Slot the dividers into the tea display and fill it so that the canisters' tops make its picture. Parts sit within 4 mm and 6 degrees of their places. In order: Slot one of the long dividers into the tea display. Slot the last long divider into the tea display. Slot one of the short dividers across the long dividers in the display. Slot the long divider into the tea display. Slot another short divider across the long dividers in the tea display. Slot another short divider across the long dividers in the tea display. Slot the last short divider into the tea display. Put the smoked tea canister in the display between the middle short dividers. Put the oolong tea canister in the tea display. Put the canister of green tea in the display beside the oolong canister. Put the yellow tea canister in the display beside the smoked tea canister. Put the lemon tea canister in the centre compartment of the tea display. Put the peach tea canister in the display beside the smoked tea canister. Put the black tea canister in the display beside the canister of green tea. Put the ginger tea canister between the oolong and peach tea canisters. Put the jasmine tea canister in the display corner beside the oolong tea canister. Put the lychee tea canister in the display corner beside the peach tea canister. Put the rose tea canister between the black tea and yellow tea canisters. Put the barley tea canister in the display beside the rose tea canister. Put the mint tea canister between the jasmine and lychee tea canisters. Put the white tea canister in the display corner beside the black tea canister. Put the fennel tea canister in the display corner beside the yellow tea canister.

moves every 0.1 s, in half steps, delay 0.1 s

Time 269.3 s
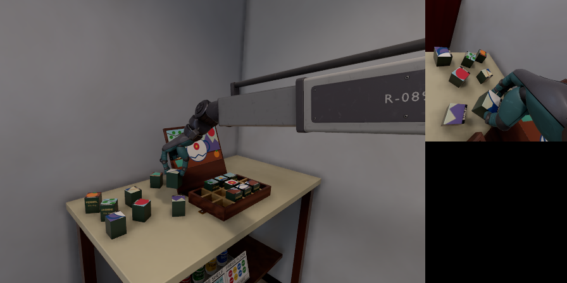C513 R473571436499600502405498530037t516516622i524568623m507569623r492529564l483531556e516518409

R528492506503538500500
R528494506503538500500
R528494506503540500500
R528494506503540500500
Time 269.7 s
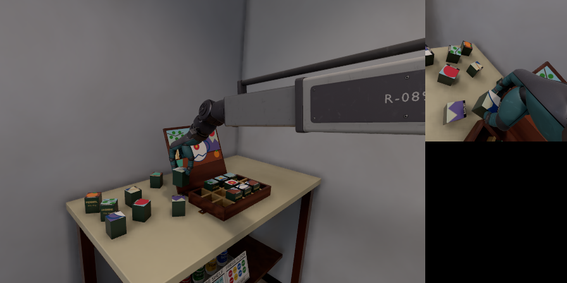C513 R479569437499600504417497555037t516516622i524568623m507569623r492529564l483531556e519517402

R530494507503538500500
R530496507501538498500
R528496506501540498500
R528496506501540498500
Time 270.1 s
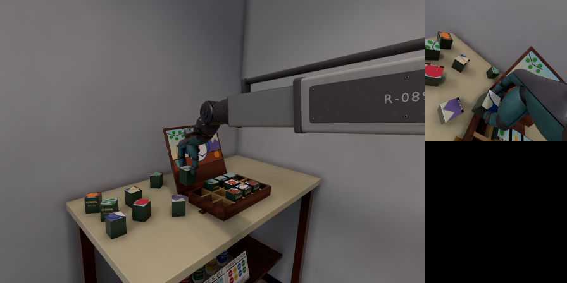C513 R485568438500600506436496576037t516516622i524568623m507569623r492529564l483531556e520516396

R528496506504540498500
R528496506504538498500
R528496506501538498500
R528496506501540498500
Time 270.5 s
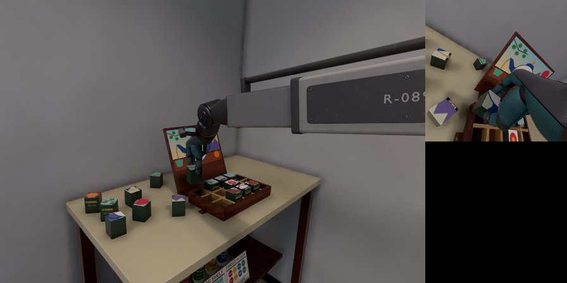C513 R491568439502600507459495591037t516516622i524568623m507569623r492529564l483531556e519516392

R527496507501540498500
R527496507502540497500
R528496506502538497500
R528496506501538498500
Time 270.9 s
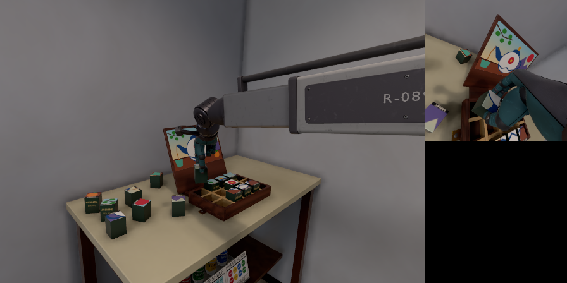C513 R496567440505600507487494599037t516516622i524568623m507569623r492529564l483531556e517515390

R530496507501538498500m499494498
R528498509500540497500
R527498507500540497500
R527498507501538496500
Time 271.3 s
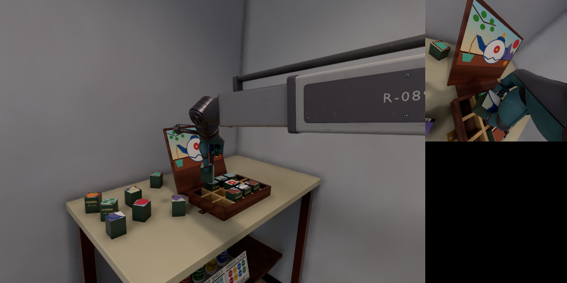C513 R502566441508600506515493599037t516516622i524568623m506568623r492529564l483531556e514515391

R528498506502538497500
R528500506501540498500
R528502506500540497500
R527502507500538497500
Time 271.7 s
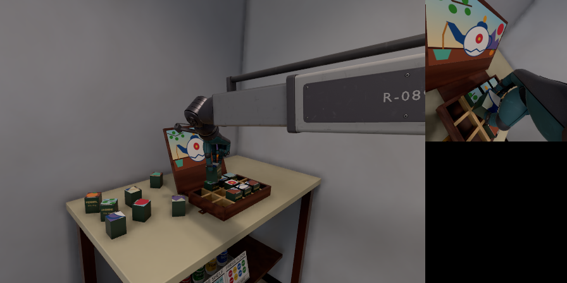C513 R508566442510599504542492591037t516516622i524568623m506568623r492529564l483531556e510515394

R527506507500536497500
R525514506500532497500
R521524506500526497500
R512536504500516497500
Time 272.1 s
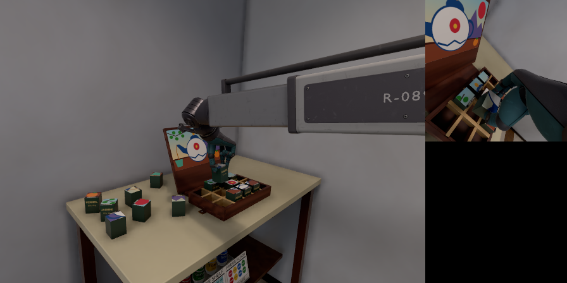C513 R513568443512599501564491577037t516516622i524568623m506568623r492529564l483531556e508517399

R505542504
R502532501
R500516500
R500508500t500512498
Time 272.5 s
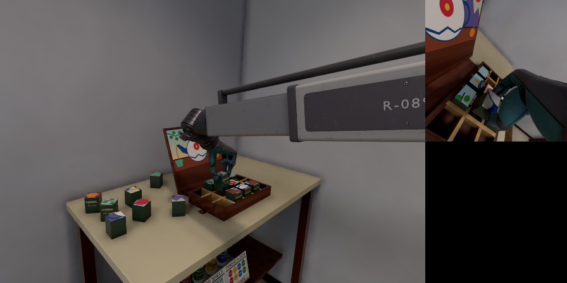C513 R515575443514599500569490572037t516516622i524568623m506568623r492529564l483531556e507524401

R502504501
hold
R502500501
hold
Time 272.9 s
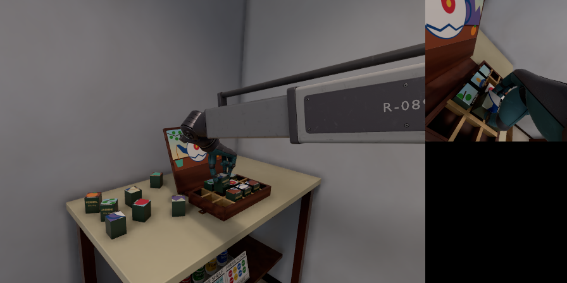C513 R515577443514599500569490572037t515516622i524568623m506568623r492529564l483531556e507525401

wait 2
R502502501
R504506501
R504508501503500500500
R504508501
R500508500
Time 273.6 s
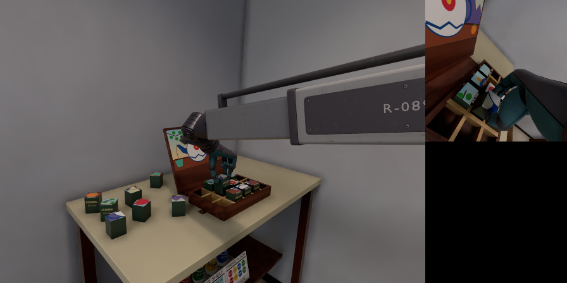C513 R515578443514599501569490572037t515516622i524568623m506568623r492529564l483531556e507526401

R497506500
R497504500
R500506503
R503510502499500502500
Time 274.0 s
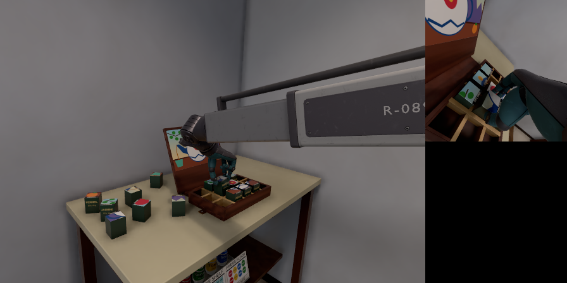C513 R515579443514599501569489572037t515516622i524568623m506568623r492529564l483531556e507527401

R506510502498500506500
R510508500500500510500
R510508500500500510500
R507510500499500512500
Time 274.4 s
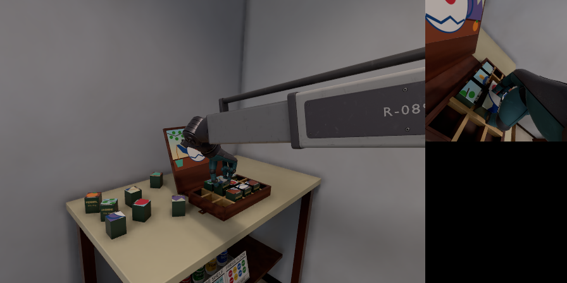C513 R515582443510599501569492572037t515516622i524568623m506568623r492529564l483531556e509528401

R507512500499500512500
R507510500500500510500
R504510501500500507500
R502510501
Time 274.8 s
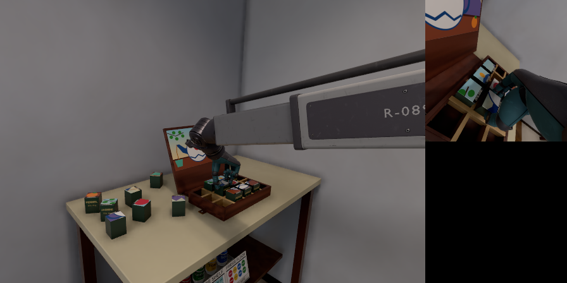C513 R516584443503600501569498572037t515516622i524568623m506568623r492529564l483531556e513529400

R502510501
R502508501
R502506504
hold
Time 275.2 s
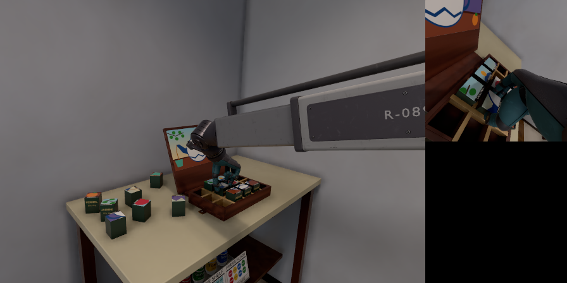C513 R516586443501600501569499572037t515516622i524568623m506568622r492529564l483531556e514530400

R502500501
R502500501
hold
hold
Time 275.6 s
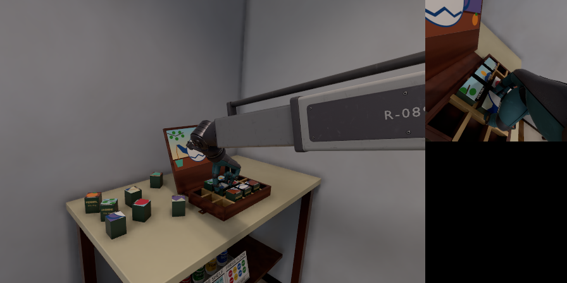C513 R516586443501600501569498572037t515515622i523567623m506567622r492529564l483531556e514531400

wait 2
Rt500511499i500496500m500497499
Rt500505500i500498500m500499500
Rt500499500i500500499m500501500r500500499
Ri500501500r500500501
Ri500502500r499500500
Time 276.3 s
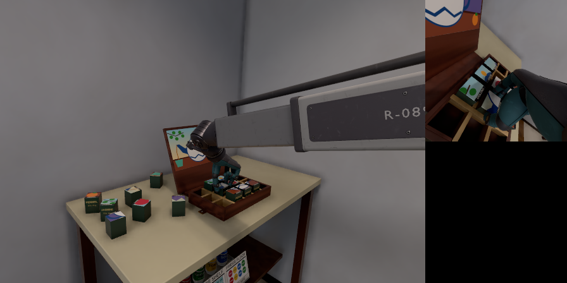C513 R516586443501600501569498572038t515514623i524568624m506567622r492529564l483531556e514531400

Rt500500499i500503500m500502500r500500499
Rt500498499m500504500r500500499
Rt500495499i500506499m500511500r500500502l500500502
Rt500492500i500515499m500519501r499501507l500500504
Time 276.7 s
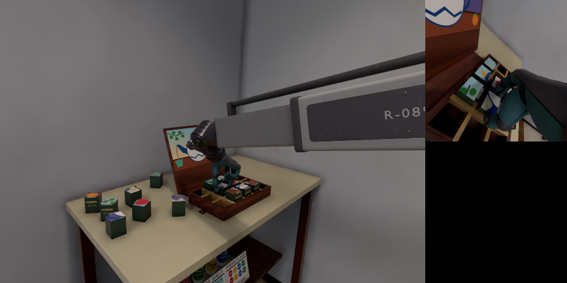C513 R516586443501600501569499572041t515512622i524570624m506567622r492529564l483531556e514531400

Rt500492500i500521499m501525501r499501505l500500507
Ri500523498m501528500l500501510
Rt500499500i500522498m501527500r500502507l500500505
Rt500502500i500521497m501527500r500502507
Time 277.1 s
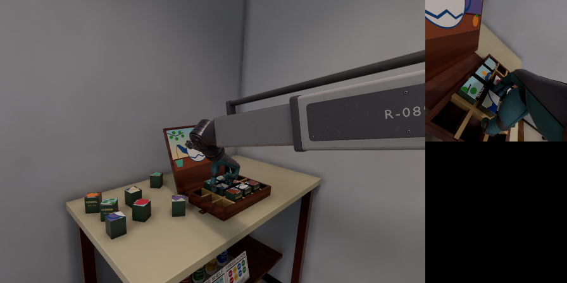C513 R515585442501600501569498572059t515504622i523579623m505577621r492530571l483531563e513530400

R512504511t500503500i500521497m502527500r500501504l500501502
Rt500503500i500521496m502527499r500500503l500501505
R513500512i500522496m503529499r500500501
R513496512i500523495m503530499
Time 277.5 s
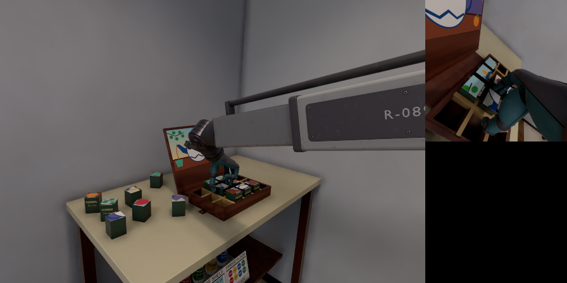C513 R515585441501600501569498572060t515506622i523582623m505580621r492531577l482532567e513530399

R512486514t500501500i500523495m503531498
R512476514i501524495m503532498l500500501
R497468508500494500500i502524494m502532497
R474468498500488500500i502525494m502531497
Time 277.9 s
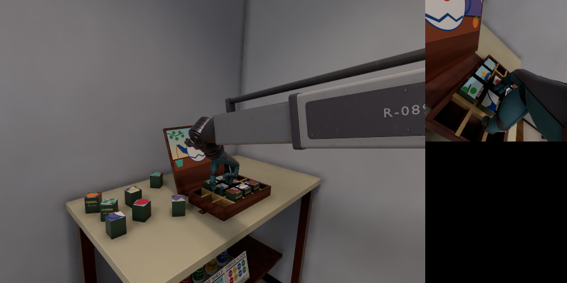C513 R515583442501600500569499572061t515508622i522584623m507584622r492531578l482532570e513528400

R436478482500480500500i501503499m500505499
R408486469500474500500i500486504m498481503
R402492465500470500500i500482505m498476503
R402494465499470502500
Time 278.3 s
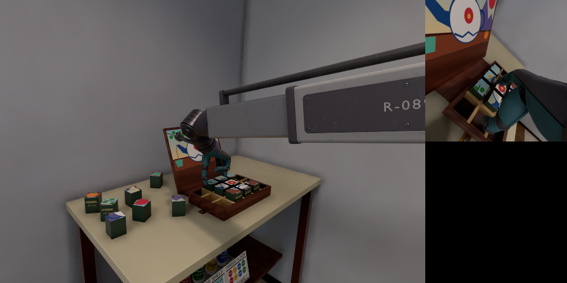C513 R504577439501600501560499580080t515508622i524600620m508605621r492531578l482532570e506523395

R401496466500470503500i500494501m499492500
R402498467500470503500m500497500
R401500466499470502500
R403500466499472502500
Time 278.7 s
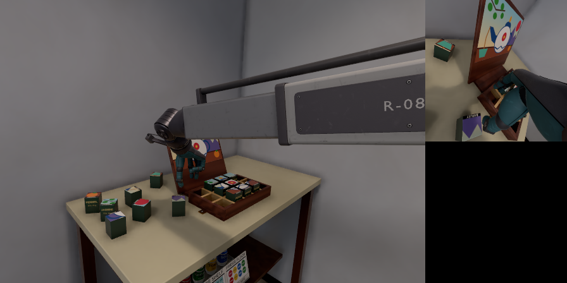C513 R482577431501600501541498591065t515508622i524588623m506588623r492531578l482532570e492523387

R401498466499470502500
R402498467499470502500
R402500467499470502500
R402500467499470502500
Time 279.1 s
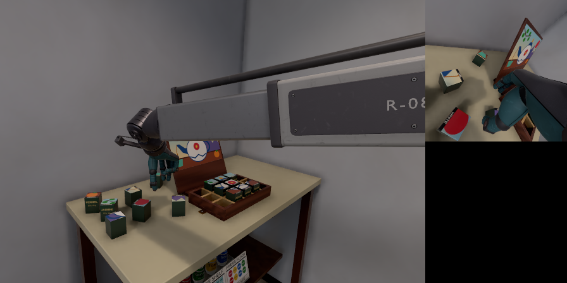C513 R462576424501600501520499598065t515508622i524588623m507588623r492531578l482532570e479523380

R402500467499470502500
R403502466499472502500
R411504469499474502500
R423504473499476502500
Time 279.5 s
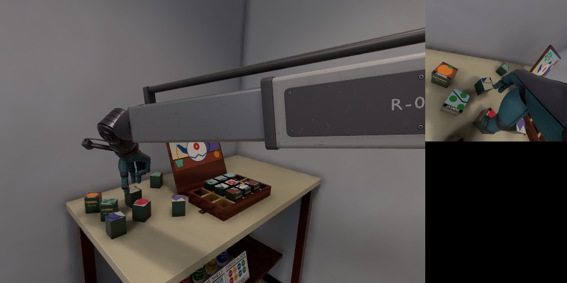C513 R441577417501600500499500600065t515508622i524588623m507588623r492531578l482532570e465523375

R444510481499482502500
R466518489499490502500
R487518498500496503500
R497510500
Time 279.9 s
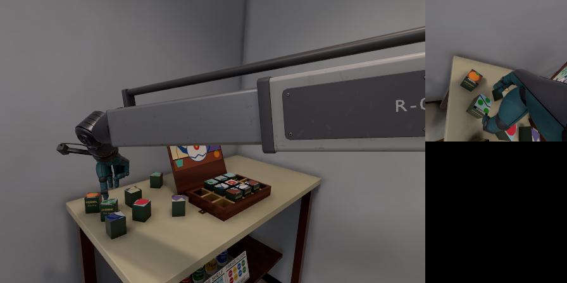C513 R428579412501600500486500599065t515508622i524588623m507588623r492531578l482532570e456525372

R502504501
hold
hold
R502508504500498500500i500499500m500499500
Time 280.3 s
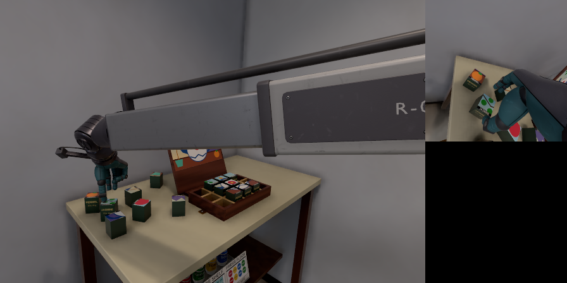C513 R427581412500600501486499599065t515508622i524588623m507588623r492531578l482532570e456526372

R501518506t500503500i500496500m500495500
R500526507498498499500i500495500
R501530506t500504500i500496500m500495500
R502528504500498500500t500503500i500496500m500495500
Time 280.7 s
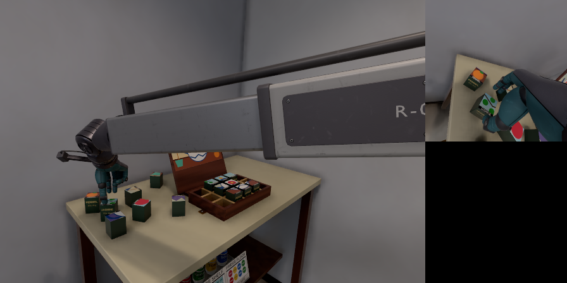C513 R427584413500600500484500599059t515510622i524584623m507584623r492531578l482532570e456529373

R503522502i500496500m500495500
R502516501t500502500i500496500m500495500
R502510501t500503500i500496500m500495500
Rt500504500i500495500m500495500
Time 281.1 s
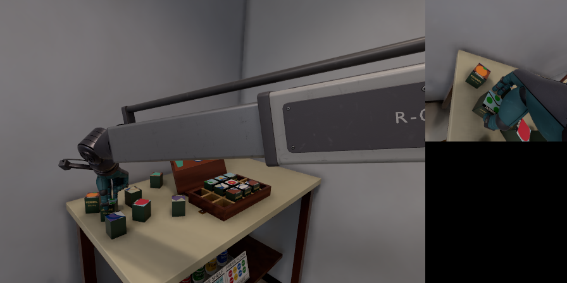C513 R427589413500600500484500599051t515513622i524579623m506579623r492531578l482532570e456534373

Rt500504500i500495500m500495500
R502500501i500494500m500495500
Rt500503500i500494500m500495500
Rt500503500i500494500m500495500
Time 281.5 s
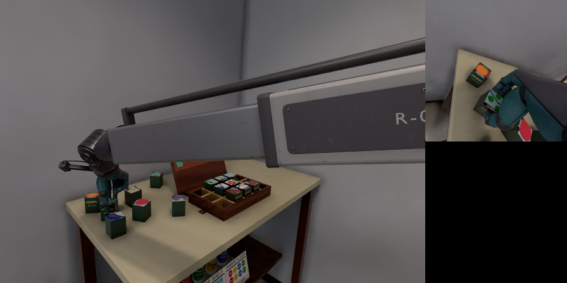C513 R427590413500600500484500599041t515517622i524574623m506573623r492531578l482532570e456534373

Rt500499500m500500499
Rt500505499i499498499m500498499r500500499
Rt501511498i499497499m500496498r500499496l501500498
Rt501515497i499495499m500493498l501499496
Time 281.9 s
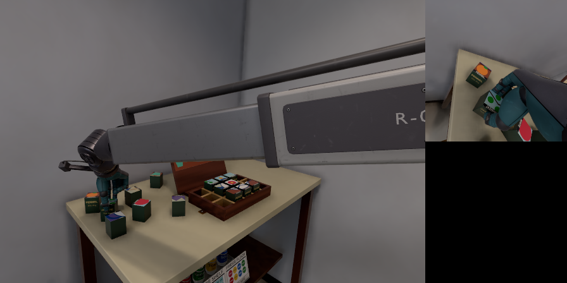C513 R427590413500600500484500599039t515516622i524570623m507571623r492531578l482532570e456534373

Rr500499496l502499496
Ri499493499r500499496l502499496
Rr500499496l501499496
R502498501t501512498r500499496l501499496
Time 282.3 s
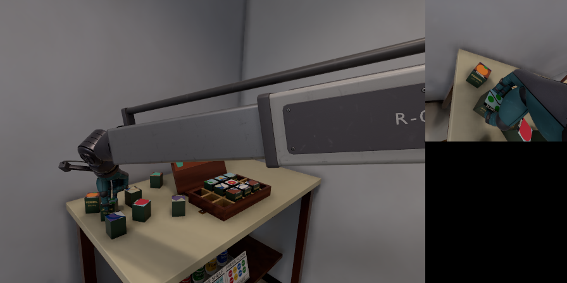C513 R427590413500600500484500599037t515518622i523570623m507570623r492530574l484531565e456534373

R502490501t501511498i500494499r500499496l501499496
R500478503r500499496
R500458503t500510498m499494499r500499496l500500498
R505442504r500499496
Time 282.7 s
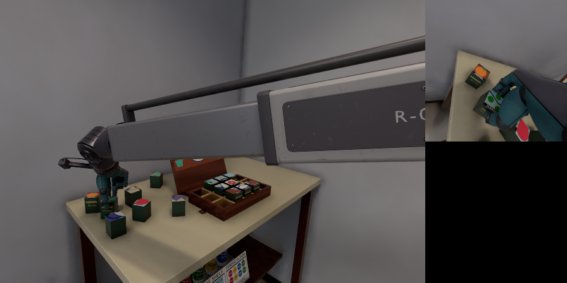C513 R427587413500600500484500599037t515518622i524570623m507570623r492529570l484530560e456533373

R526432512497492500500r500499496l500501499
R554436525497486498500i499495499r500500496l500501499
R578452536498478496500m500495498l500501499
R591472542498474496500l500501499
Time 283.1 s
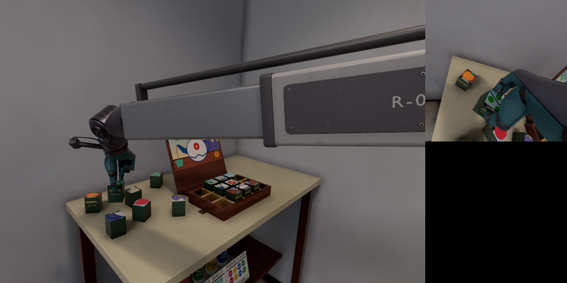C513 R434574416502600499477501597037t515518622i524570623m506570623r492528566l483530558e462521376

R595484543498474496500
R597488544498474496500r500500497
R597492544498472496500
R598494546496472495500
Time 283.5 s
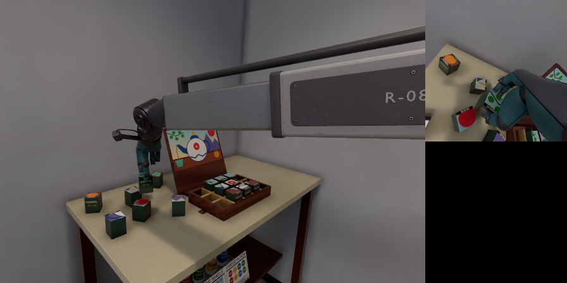C513 R454571425505600499459503591037t515518622i524570623m506570623r492528565l483531557e483517384

R598496546499472494500
R598498546499472494500
R598500546499474494500
R595502543499474494500
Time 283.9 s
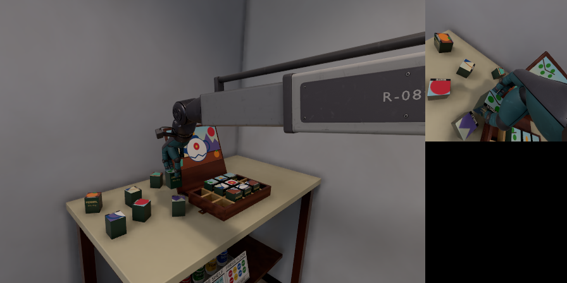C513 R475570434509600499441506581037t515518622i524570623m506570623r492528564l483531556e504516394

R587504540499474494500
R574508535498478496500
R549520524500486497500
R526530512
